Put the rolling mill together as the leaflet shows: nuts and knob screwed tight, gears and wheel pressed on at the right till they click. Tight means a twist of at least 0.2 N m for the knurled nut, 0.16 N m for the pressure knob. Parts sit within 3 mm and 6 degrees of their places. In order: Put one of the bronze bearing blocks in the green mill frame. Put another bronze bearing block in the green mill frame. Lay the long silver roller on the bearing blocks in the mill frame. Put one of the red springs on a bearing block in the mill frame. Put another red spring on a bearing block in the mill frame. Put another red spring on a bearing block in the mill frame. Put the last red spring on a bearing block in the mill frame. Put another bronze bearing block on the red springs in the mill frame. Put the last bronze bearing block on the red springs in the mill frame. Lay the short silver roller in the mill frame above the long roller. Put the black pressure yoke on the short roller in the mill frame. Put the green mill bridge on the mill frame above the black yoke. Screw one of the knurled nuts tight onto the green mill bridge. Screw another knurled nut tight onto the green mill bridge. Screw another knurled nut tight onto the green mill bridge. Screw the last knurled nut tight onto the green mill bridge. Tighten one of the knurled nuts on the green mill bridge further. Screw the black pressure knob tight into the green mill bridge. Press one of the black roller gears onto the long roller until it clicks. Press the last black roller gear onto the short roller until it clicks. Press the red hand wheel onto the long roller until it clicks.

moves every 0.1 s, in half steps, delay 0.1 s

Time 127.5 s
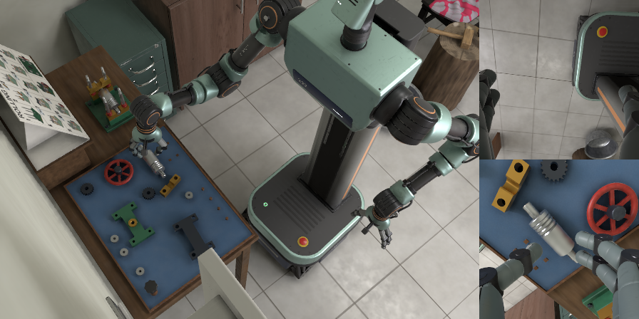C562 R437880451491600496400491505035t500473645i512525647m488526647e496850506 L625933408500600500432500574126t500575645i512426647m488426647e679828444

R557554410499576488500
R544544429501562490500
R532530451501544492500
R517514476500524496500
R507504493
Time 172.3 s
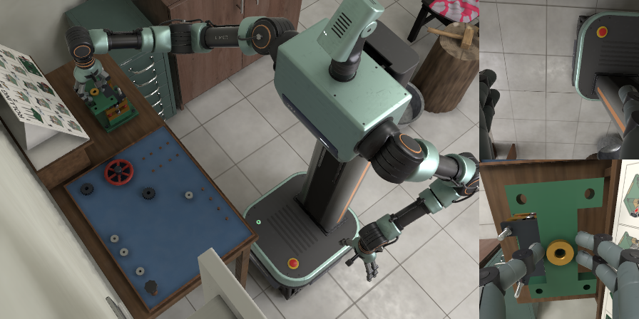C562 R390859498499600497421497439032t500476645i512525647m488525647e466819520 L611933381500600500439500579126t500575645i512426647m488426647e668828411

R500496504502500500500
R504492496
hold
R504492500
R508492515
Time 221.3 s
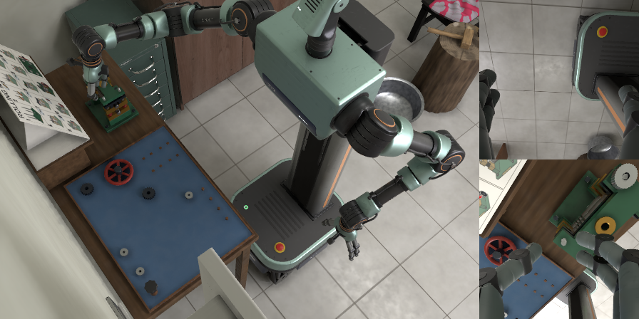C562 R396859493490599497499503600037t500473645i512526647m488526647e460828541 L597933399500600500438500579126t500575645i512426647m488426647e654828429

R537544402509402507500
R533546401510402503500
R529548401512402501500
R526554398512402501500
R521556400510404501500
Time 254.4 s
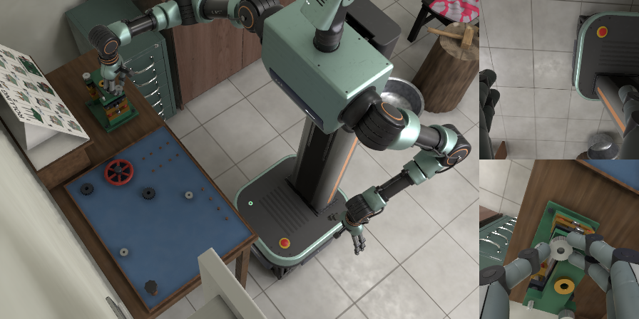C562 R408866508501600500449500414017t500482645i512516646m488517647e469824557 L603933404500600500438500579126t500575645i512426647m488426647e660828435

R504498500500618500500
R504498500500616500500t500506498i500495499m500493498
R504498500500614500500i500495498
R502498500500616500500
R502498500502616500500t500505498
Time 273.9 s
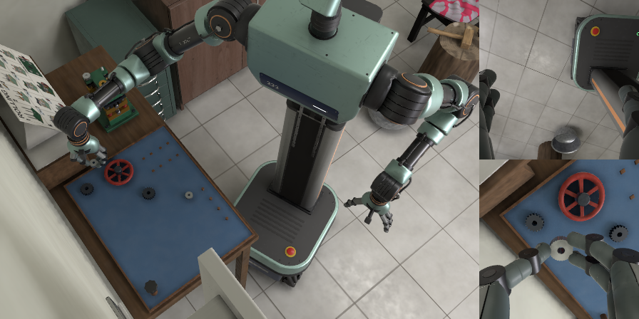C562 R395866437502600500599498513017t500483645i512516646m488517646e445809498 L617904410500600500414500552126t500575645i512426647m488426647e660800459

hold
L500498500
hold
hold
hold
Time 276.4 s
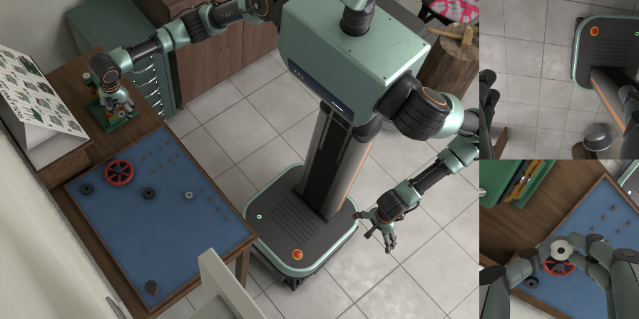C562 R413864481502600499599498486017t500483645i512516646m488517647e478807525 L619903394500600500432500573126t500575645i512426647m488426647e673798430

R494464521
R478464552
R464474583i500495499
R456484602498500500500
R452490607t500506498m500496499
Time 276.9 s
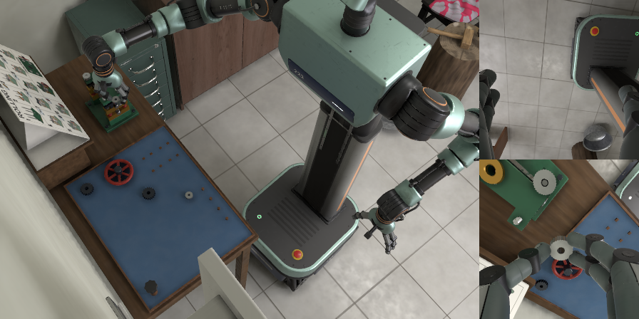C562 R406857497502600499599498486017t500483645i512516646m488517647e474796535 L619903394500600500432500573126t500575645i512426647m488426647e673798430

R452494607
R452494607t500505498m500497499
R454498601
R457502592500500502500
R470514567
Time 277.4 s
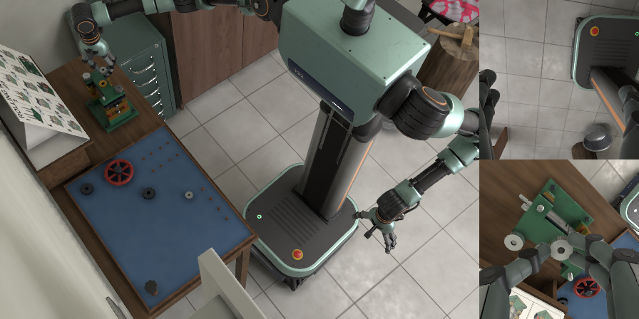C562 R394857522502600498599497486017t500483645i512516646m488518647e470789538 L619903395500600500432500573126t500575645i512426647m488426647e673798430

R484524538
R496520514
R500504502
hold
R504496498500500500500
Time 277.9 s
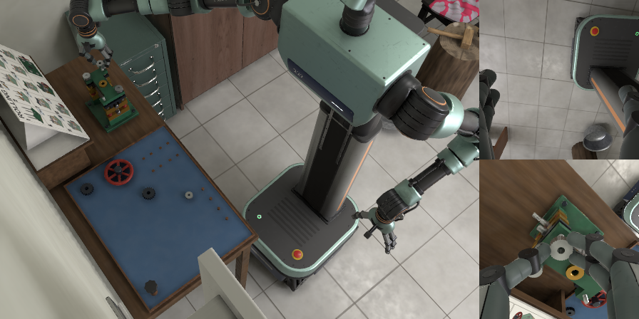C562 R390861529502600498599498486017t500483645i512516646m488518647e467788534 L619903394500600500432500573126t500575645i512426647m488426647e673798430

hold
R502498500
hold
R502500496500502498500
R502506496
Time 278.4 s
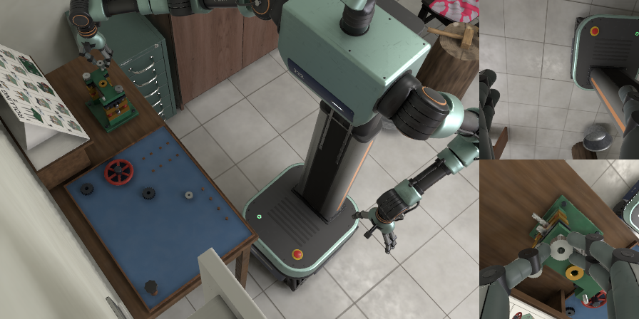C562 R390861530502600498599497485017t500483645i512516646m488518647e467789533 L619903395500600500432500573126t500575645i512426647m488426647e673798430

R502512498500504498500
R502510500500516500500
R502506500502532500500
R504506502502560500500
R504508500500584500500
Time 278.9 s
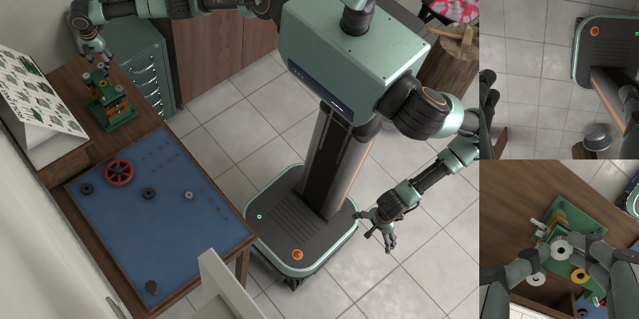C562 R390864529503600498595497468017t500483645i512516646m488518647e466789531 L619903395500600500432500573126t500575645i512426647m488426647e673798430

R504506500500598500500
R504502500500606500500
R504500500500610500500
R504500500500610500500m500496499
R504500498502614500500
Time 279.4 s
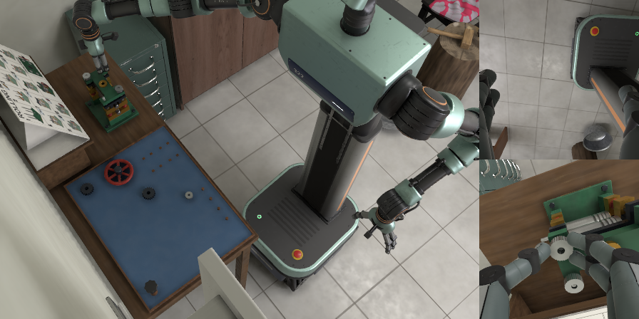C562 R391865530500600497520497402017t500482645i512516646m488518647e468790534 L619903395500600500432500573126t500575645i512426647m488426647e673798430

R504500498502612500500i500494498
R504500498500610500500
R502500498500610500500
R502500498500612500500
R502500498500610500500
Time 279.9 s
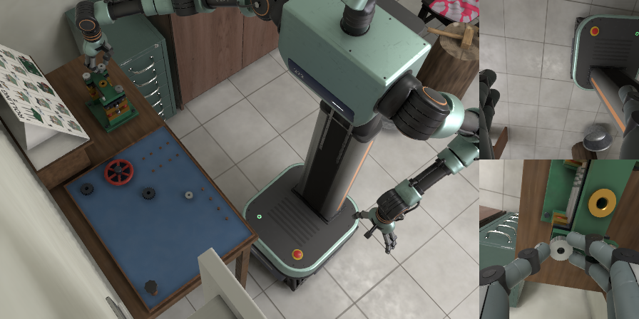C562 R391865530498600499427498432017t500482645i512516646m488517647e470790536 L619903394500600500432500573126t500575645i512426647m488426647e673798430

R502500498500612500500
R502500498500614500500
R502500498502616500500
R502500498502616500500
R502500498500614500500
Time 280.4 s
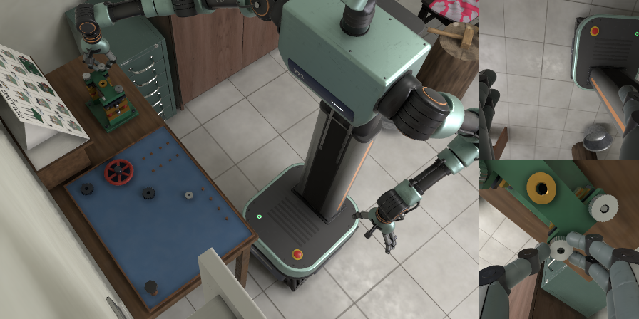C562 R391865529498600502404497528017t500482645i512516646m488517647e470791535 L619903394500600500432500573126t500575645i512426647m488426647e673798430

R502500498500620500500
R500500498500620500500
R500500498500622500500
R500500498500620500500
R500500500502622500500
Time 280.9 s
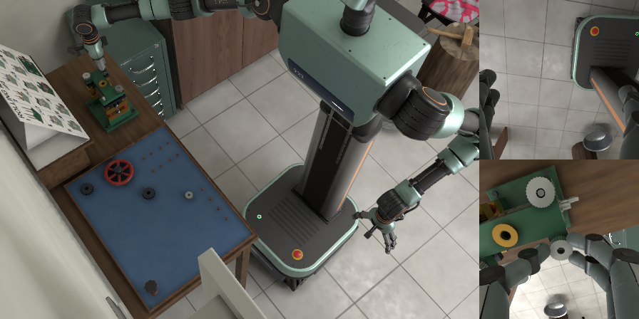C562 R391866529501600503482498598017t500482645i512516646m488517647e468791531 L619903394500600500432500573126t500575645i512426647m488426647e673798430

R500500500502622500500
R500500500500624500500
R500500500500622500500
R502500500500622500500
R502500500500614500500
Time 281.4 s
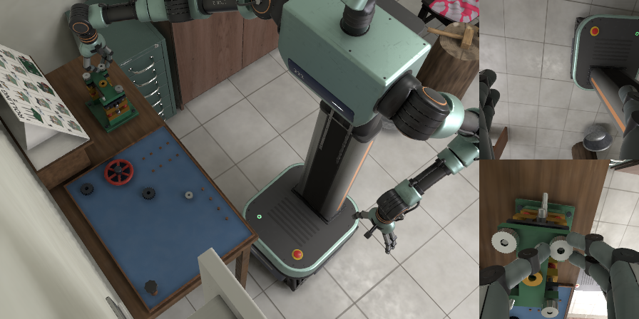C562 R390866529504600501581497559017t500482645i512516646m488517647e466790529 L619903395500600500432500573126t500575645i512426647m488426647e673798430

R502500500500572500500
hold
Rt500506498
R502498498500500500500
hold
hold
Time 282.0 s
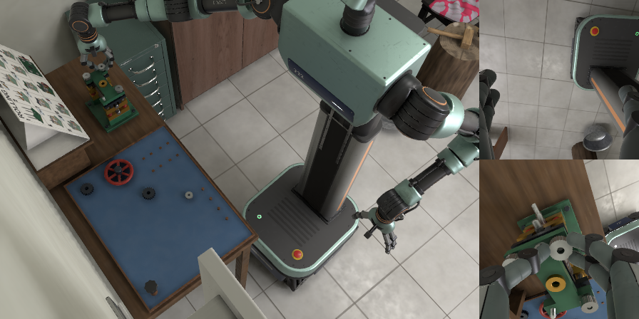C562 R390866529504600499595497530017t500482645i512516646m488517647e466790529 L619902395500600500432500573126t500575645i512426647m488426647e673798430

R502500498t500505499i500496499m500497499
Rt500502500i500499500m500499500
Rt500499500i500501500m500501500
Rt500498500i500502500m500502500
Rt500497500i500503500m500504500
Rt500497500i500504500m500504500
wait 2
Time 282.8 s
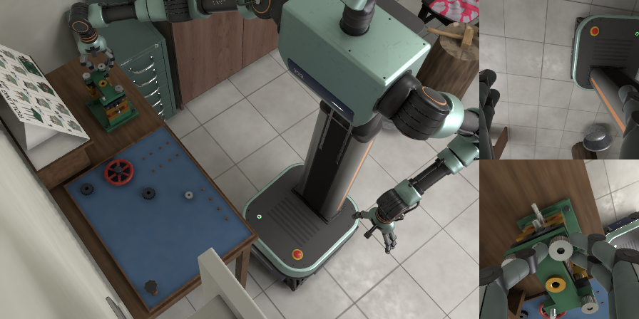C562 R390866529504600499595496530026t500478645i512520646m488521647e466790528 L619903395500600500432500573126t500575645i512426647m488426647e673798430

R502496500500496500500t500499500i500502500m500501500
R502496500500474502500t500499500
R502496498500448504500
R504496500499436506500t500499500
R504496500500434504500
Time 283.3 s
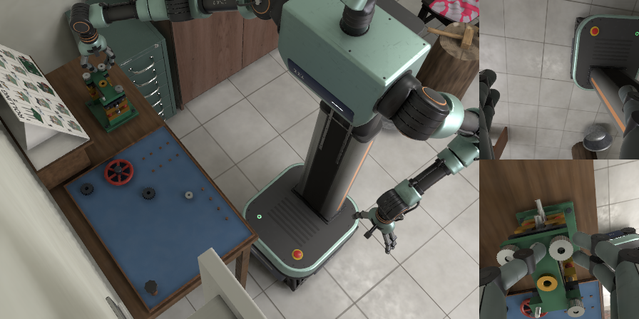C562 R390866529502600500581499558028t500477645i512522646m488522647e467791531 L619903394500600500432500573126t500575645i512426647m488426647e673798430

R504498500500414502500
R504498496498396502500
R504498496498388500500
R502498498500384500500
R502498500500384500500
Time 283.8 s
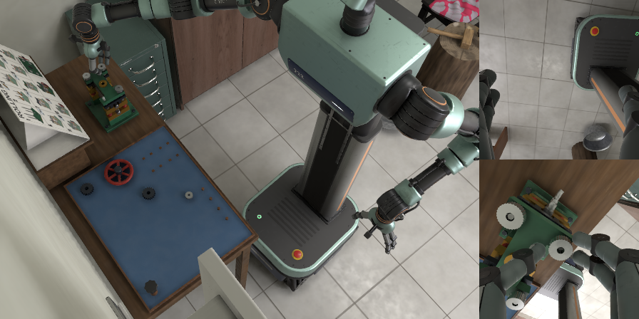C562 R391866529501600500514500599029t500476645i512522646m488522647e468791532 L619903395500600500432500573126t500575645i512426647m488426647e673798430

R504496500498382500500
R504496500498386500500
R504498500500386502500
R504498500500386502500
R504498502500382500500
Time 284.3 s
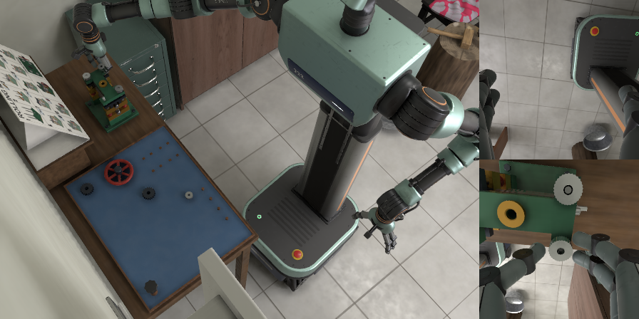C562 R391866529500600500420500560029t500476645i512522646m488522647e469791533 L619903395500600500432500573126t500575645i512426647m488426647e673798430

R502496500500384500500
R502498500500384500500
R500496500500382500500
R500496500498384500500
R502498500498384500500
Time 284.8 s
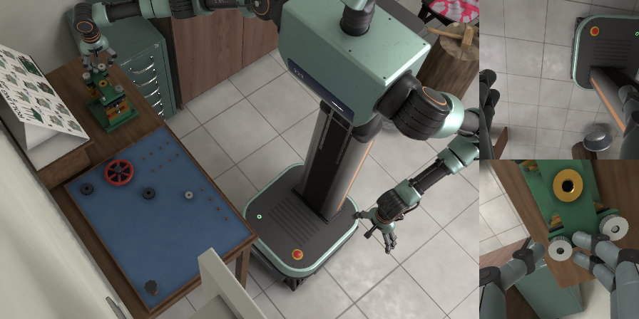C562 R391866529500600500409500459029t500476645i512522646m488522647e469791533 L619903395500600500432500573126t500575645i512426647m488426647e673798430

R502498502500382500500
R502498502500386500500
R500498500500384500500
R500498498500382500500
R500496498500384500500
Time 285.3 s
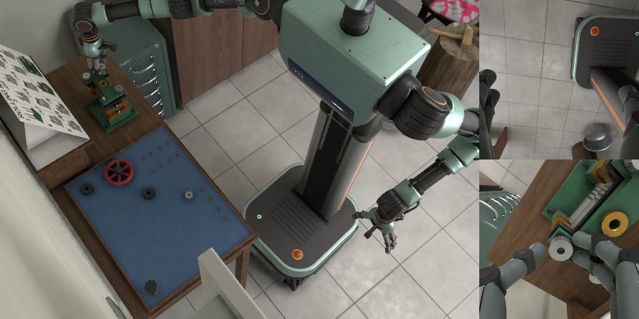C562 R391866530501600500503500400029t500476645i512522646m488522647e468791532 L619903395500600500432500573126t500575645i512426647m488426647e673798430

R502498498500384500500
R502498498500384500500
R502498498498384500500t500503500i500497500m500496500
R500496498498386500500t500505500i500495500m500494500
R500498498500388502500
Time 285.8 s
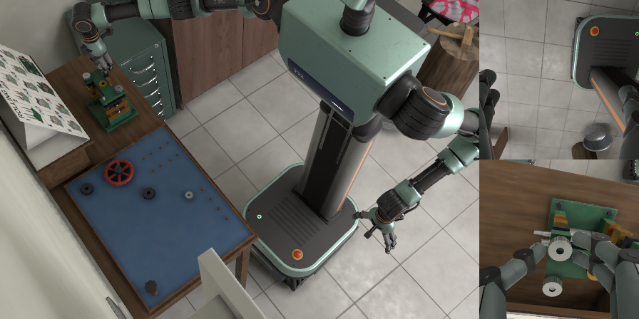C562 R391866530501600500583499445026t500478645i512521646m488521647e468791532 L619903395500600500432500573126t500575645i512426647m488426647e673798430

R502498498500424502500t500501500i500499500m500498500
R502496500500466500500t500506498i500495499m500495498
R502496500t500511496i500492497m500492497
Rt500510496
Rt500508497i500494498
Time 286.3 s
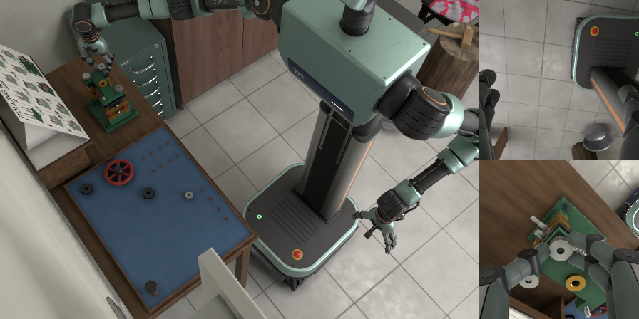C562 R390866529501600500599499487016t500483645i512516646m488516646e468791532 L619903395500600500432500573126t500575645i512426647m488426647e673798430

Rt500506498i500496499m500494498
hold
R504494498t500505498m500495498
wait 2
Rt500507498
Rm500495499
R502496498500518500500t500508498i500495499
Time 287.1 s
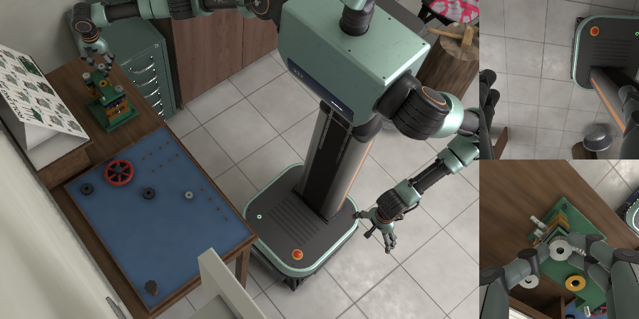C562 R390866529501600500599499486017t500482645i512516646m488516646e468791532 L618902395500600500432500573126t500575645i512426647m488426647e673798430

R504496498500560500500t500509497i500495498m500494498
R504496498500596500500t500505498i500497499m500496498
R504496500500612500500m500496499
R504496500502618500500
R504496498502614500500i500498499m500497499
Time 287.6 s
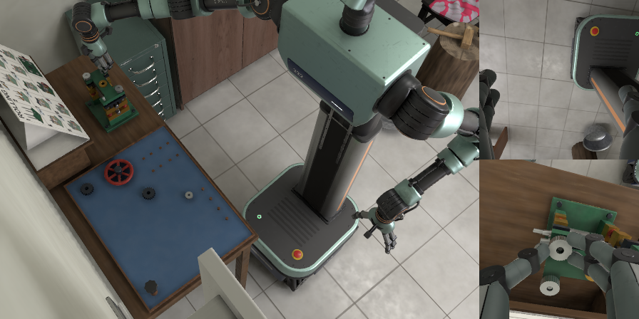C562 R391866530501600500566499425017t500482645i512516646m488516646e468791532 L618902395500600500432500573126t500575645i512426647m488426647e673798430

R504496498500614500500t500506498i500497499m500495498
R504496498500616500500t500507498
R504496498500616500500
R504496498502616500500t500508498i500496499
R504496498502614500500i500497499
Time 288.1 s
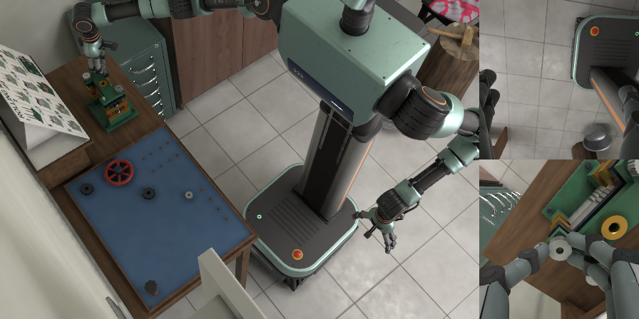C562 R391866530501600500476500403017t500482645i512516646m488515646e468791533 L618902395500600500432500573126t500575645i512426647m488426647e673798430

R504496496500616500500t500507498
R504496496500614500500t500505498m500496499
R504496496500614500500i500498499
R504496496500616500500t500504498m500496499
R502496496500616500500
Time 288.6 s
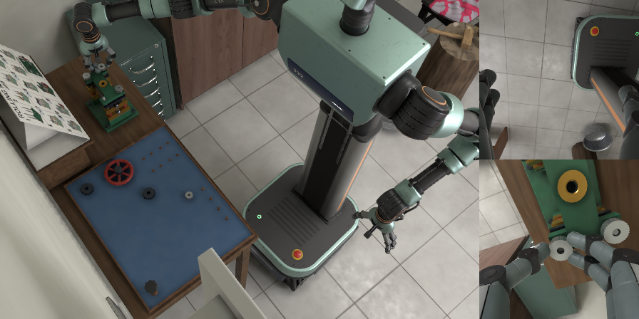C562 R391866529501600500404501473017t500482645i512516646m488516647e469791533 L619902395500600500432500573126t500575645i512426647m488426647e673798430

R502496496502618500500
R502496496502616500500t500505498i500496499m500495498
R502496496500616500500t500506498m500494498
R502496498500616500500t500506498i500495499m500493498
R502496498502618500500t500506498
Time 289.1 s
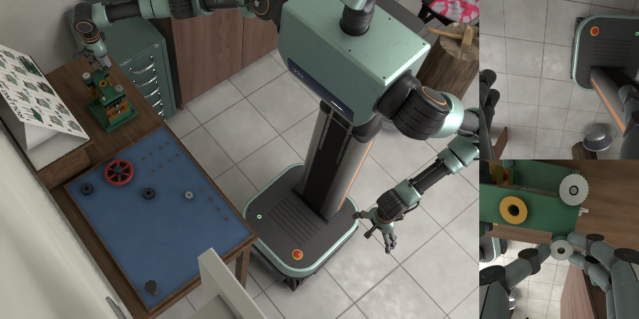C562 R391866529501600500437501578017t500483645i512517646m488517647e468791533 L619902395500600500432500573126t500575645i512426647m488426647e673798430

R502496498502618500500
R502496498500618500500
R502496498500616500500t500504499i500497499m500496499
R502496500502616500500t500501500i500499500m500499500
R502498500502594500500t500499500i500501500m500501500
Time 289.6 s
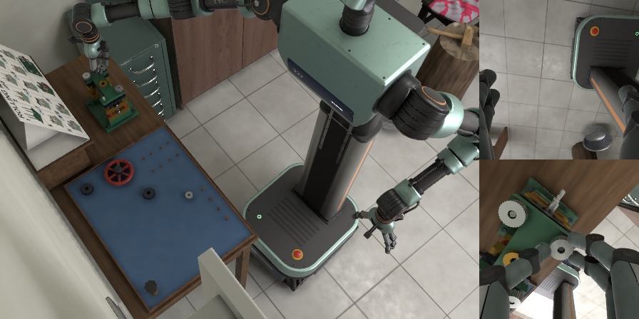C562 R391866529501600500529500596017t500483645i512517646m488517647e468791532 L618902395500600500432500573126t500575645i512426647m488426647e673798430

R504498498500512500500t500498500i500503500m500503500
R504496498500428500500t500497500i500504500m500504500
R504496498500392502500t500497500i500504500m500504500
R504498500500384502500
R504498500500384500500
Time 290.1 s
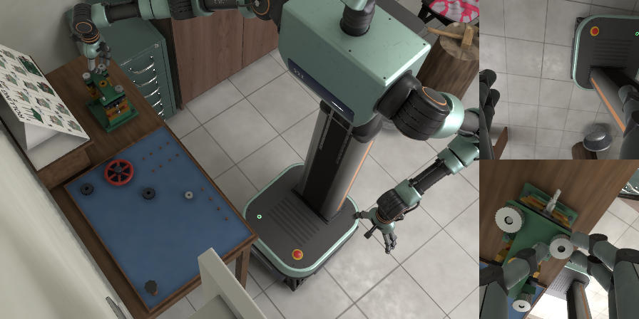C562 R391866529500600500522500598024t500479645i512521647m488520647e468791533 L619903394500600500432500573126t500575645i512426647m488426647e673798430

R502496500498386500500t500499500m500501500
R502498500498384500500t500499500
R502498500500386500500t500499500
R502496500500386500500t500499500
R504496500500382500500t500499500
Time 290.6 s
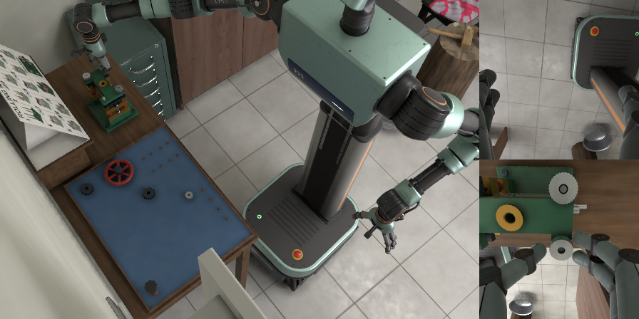C562 R391866529501600500419501558028t500477645i512522647m488522647e469791533 L619903395500600500432500573126t500575645i512426647m488426647e673798430

R504498500500384500500
R502498500500386500500
R502498500498386500500
R502496502498386500500
R500496502500384500500
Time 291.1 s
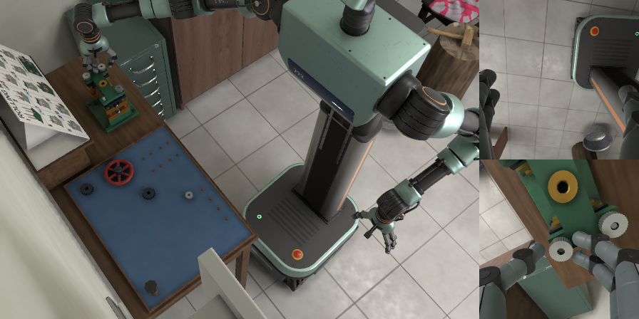C562 R391866529501600500410501456028t500477645i512522647m488522647e469791533 L619903395500600500432500573126t500575645i512426647m488426647e673798430

R500498500500386500500
R502498498500384500500
R502498500500384500500
R500498500498386500500
R500498500498384500500
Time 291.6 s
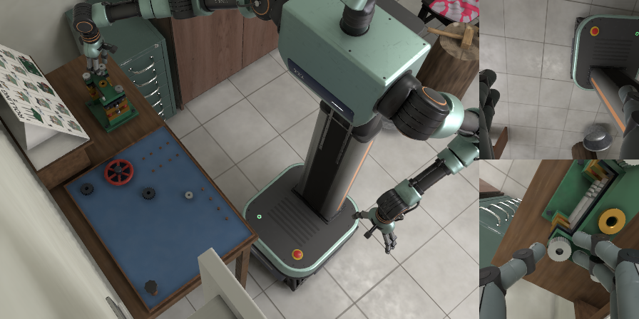C562 R391866529501600500483500401029t500477645i512522647m488522647e468791533 L619903394500600500432500573126t500575645i512426647m488426647e673798430

R502496498500384502500
R502496498500384502500
R500498500500384500500t500504500i500495500m500495500
R500498498500384500500t500505500m500494500
R502498496500388500500i500495500
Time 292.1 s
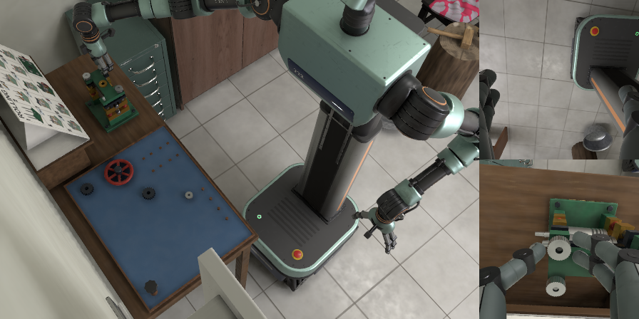C562 R391866529501600500578500437027t500477645i512522647m488521647e468791532 L619903395500600500432500573126t500575645i512426647m488426647e673798430

R502498498500428500500i500498499m500497499
R502498498500470500500t500506498i500496498m500495498
Rt500507497i500495498
R502496498
R502496498500506500500t500508497i500495498m500495498
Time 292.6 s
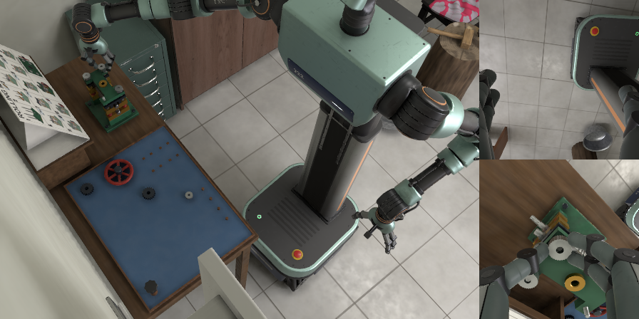C562 R390866529501600500599499487018t500481645i512517646m488516646e468791532 L619902395500600500432500573126t500575645i512426647m488426647e673798430

R504496500500544500500t500508497i500494498m500494498
R504496500500586500500t500509497
R504496500500610500500t500510497i500493499m500493498
R504496500500614500500
R504496500502616500500i500494498m500494498
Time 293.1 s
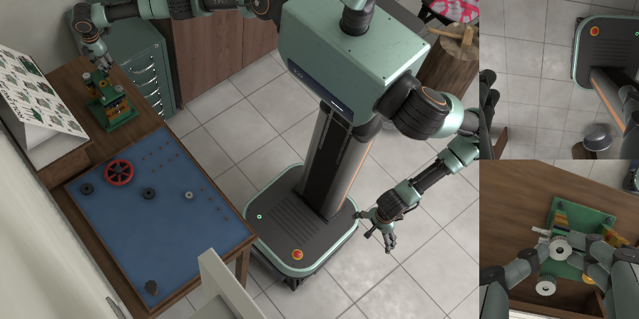C562 R391866529501600500579499439016t500482645i512516646m488515646e468791532 L618902395500600500432500573126t500575645i512426647m488426647e673798430

R504496500502614500500t500508497i500495498m500495498
R506496499502614500500t500507497i500496498m500496498
R506496499500614500500t500506498i500497499m500497499
R506496499500614500500t500506498
R506496499500616500500m500496499
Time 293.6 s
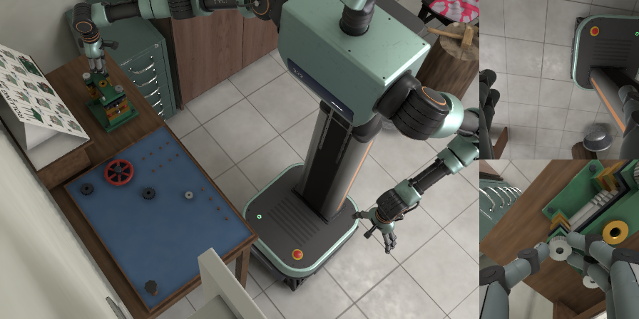C562 R391866530501600500474500403017t500482645i512516646m488515646e468791533 L618902395500600500432500573126t500575645i512426647m488426647e673798430

R504496498500614500500t500507498
R504496496502616500500
R504496496502616500500t500506498
R504496496500616500500
R502496496500614500500t500504498i500497499
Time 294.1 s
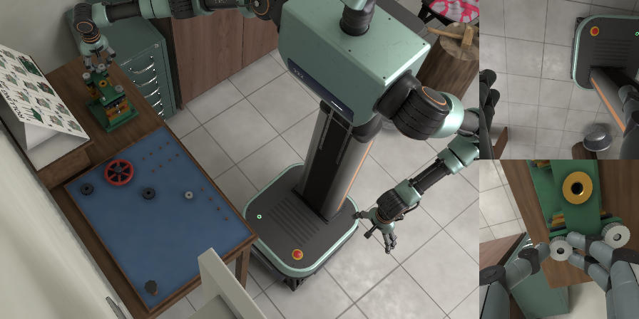C562 R391866529501600500403501476017t500482645i512516646m488516646e469791533 L618902395500600500432500573126t500575645i512426647m488426647e673798430

R502496496500614500500
R502496496500616500500
R502496498502616500500
R502496498502616500500t500506498i500496499m500494498
R502496498500614500500
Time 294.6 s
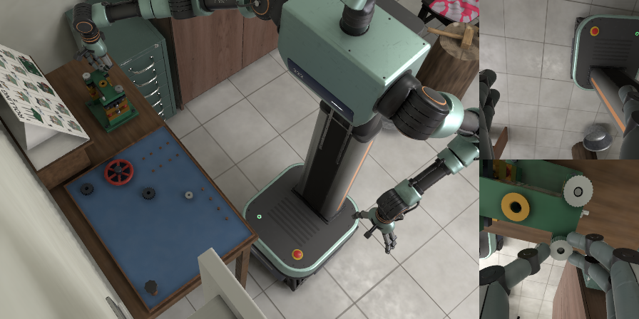C562 R391866529501600500432500573017t500482645i512516646m488517647e468791533 L619902395500600500432500573126t500575645i512426647m488426647e673798430

R502496498500614500500
R502496498502616500500i500495498
R502498498502616500500t500505498i500496498
R502496498500618500500t500502499i500498499m500498499
R502496498500612502500t500499500i500501500m500501500
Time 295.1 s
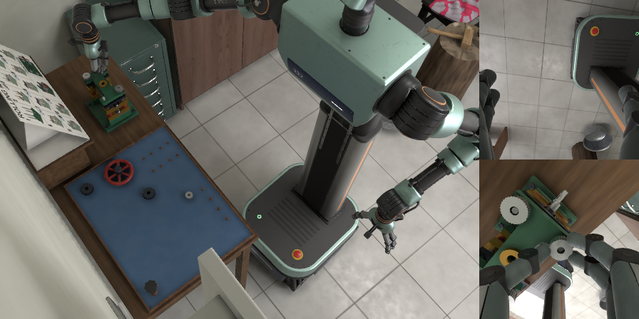C562 R391866529501600500521500598017t500482645i512516646m488516646e468791532 L618902395500600500432500573126t500575645i512426647m488426647e673798430

R502496498500548500500t500498500i500502500m500502500
R504496498500456500500t500497500i500503500m500503500
R504498498500400500500t500496500i500504500m500504500
R504498498500386502500t500498500
R504498498500386500500
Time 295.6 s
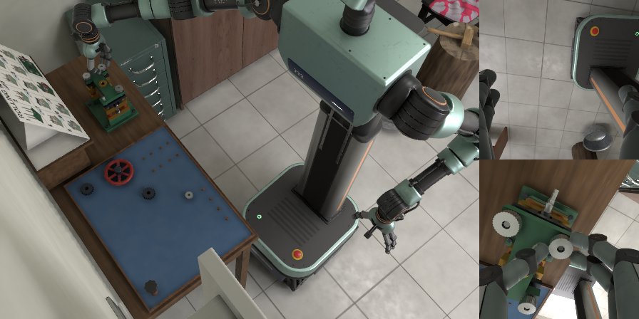C562 R391866529501600500520500598025t500478645i512520646m488520647e468791532 L619903394500600500432500573126t500575645i512426647m488426647e673798430

R504496500500384500500
R502496500498384500500t500499500i500501500m500501500
R502498502498382500500
R502498500500382500500
R504498500500382502500
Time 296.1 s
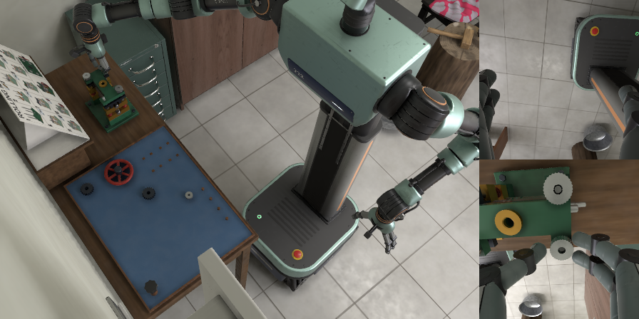C562 R391866529501600500424501565028t500477645i512522646m488522647e468791533 L619903395500600500432500573126t500575645i512426647m488426647e673798430

R504496500500384502500
R502496502500384500500
R502498502500384500500t500499501
R502498500498386500500
R500496500500384500500
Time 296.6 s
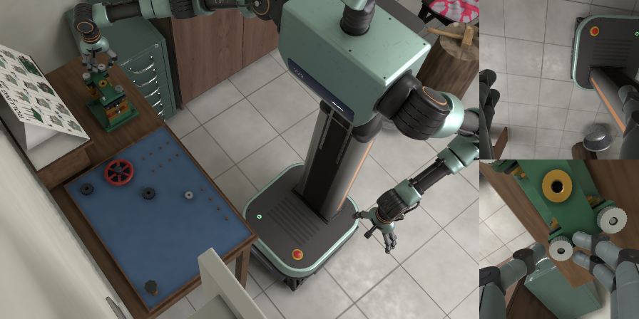C562 R391866529500600500407500464029t500477645i512522646m488522647e469791533 L619903395500600500432500573126t500575645i512426647m488426647e673798430

R500496500500384500500
R502498500500384500500
R502498500500386500500
R500498500500386500500
R500498500500384500500
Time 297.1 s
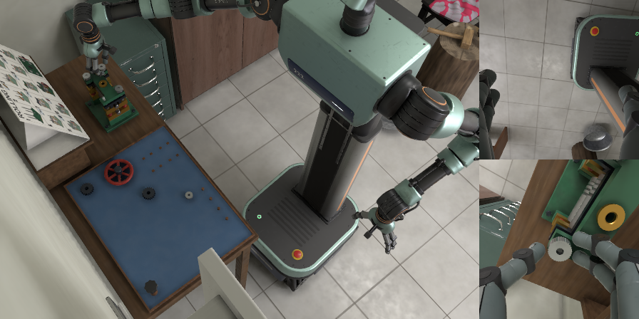C562 R391866529500600500475500403029t500476646i512522646m488522647e469791533 L619903395500600500432500573126t500575645i512426647m488426647e673798430

R500498498500384500500
R502498498500382500500
R502496498498384500500t500502500m500499500
R502496498498384500500t500506500i500496501m500495500
R500496498500386500500
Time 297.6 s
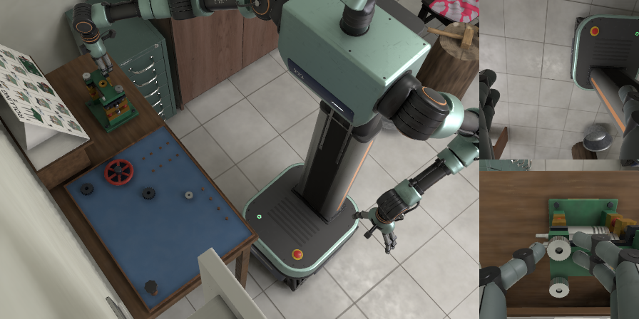C562 R391866529501600500580499440028t500477646i512522646m488522647e468791532 L619903394500600500432500573126t500575645i512426647m488426647e673798430

R502498498500410500500i500495500m500495500
R502498498500454500500t500502499i500499499m500499499
Rt500505498i500498499m500498499
Rt500503499i500498500m500499500
R502498498500500502500t500504499i500498500m500498500
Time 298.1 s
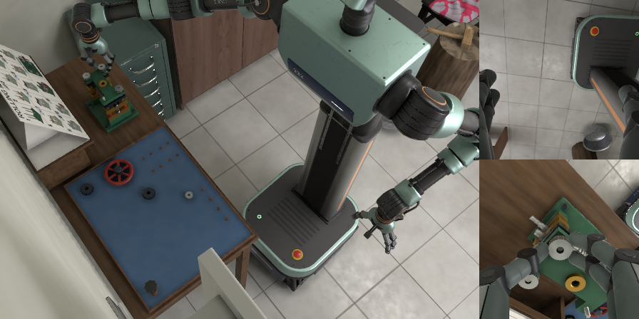C562 R390866529501600500599499487020t500481646i512518646m488517646e468791532 L618902395500600500432500573126t500575645i512426647m488426647e673798430

Rt500507498i500496499m500495499
Rt500510497i500493498m500493498
R504496498500526500500t500508497i500494498m500494498
R504496498500570500500i500496498m500496498
R504496500500602500500t500505498i500498499m500498499
